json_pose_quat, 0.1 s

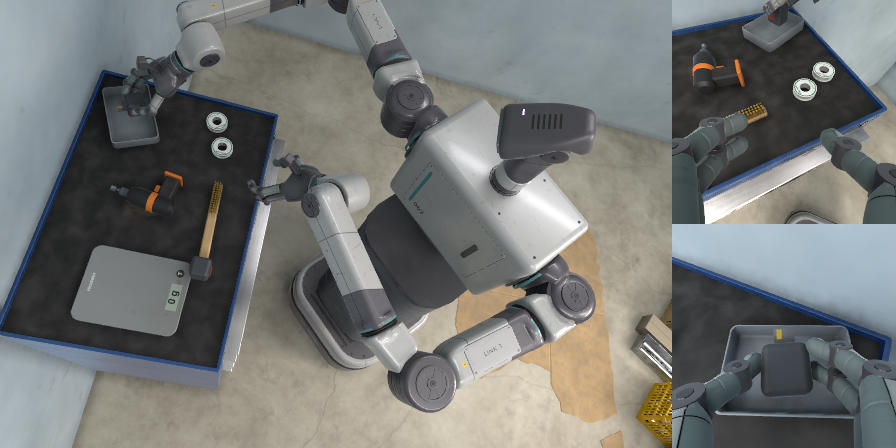R 495 -674 79, 70 -21 -69, -28 -96 1, 35, tips 0 -25 144, 12 27 146, -12 27 146. L 352 -329 146, 24 -71 -66, -95 -31 0, 64, tips 0 41 145, 12 -40 146, -12 -40 146. Camera 704 28 1142, -38 -16 -91, -78 58 23
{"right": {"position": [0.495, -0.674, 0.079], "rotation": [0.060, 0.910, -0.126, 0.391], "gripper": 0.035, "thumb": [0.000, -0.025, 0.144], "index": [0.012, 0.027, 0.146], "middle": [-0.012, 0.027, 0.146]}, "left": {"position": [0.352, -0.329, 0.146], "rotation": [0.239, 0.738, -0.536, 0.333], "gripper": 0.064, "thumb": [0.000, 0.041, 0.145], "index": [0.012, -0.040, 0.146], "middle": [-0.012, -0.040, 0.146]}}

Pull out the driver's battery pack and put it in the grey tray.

{"right": {"position": [0.495, -0.675, 0.073], "gripper": 0.020, "thumb": [0.000, 0.014, 0.123], "index": [0.012, -0.006, 0.133], "middle": [-0.012, -0.007, 0.133]}, "left": {"index": [0.012, -0.039, 0.146]}}
